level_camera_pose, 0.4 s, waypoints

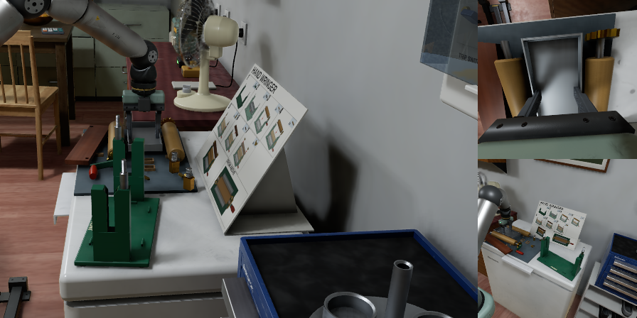R -236 527 1545, 0 100 0, 98 0 20, 64. Base. Camera 563, 2 36 93, 100 -6 0
R441632636500600500598500520064 B500500500

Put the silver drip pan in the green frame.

R441605636500600500598500519068
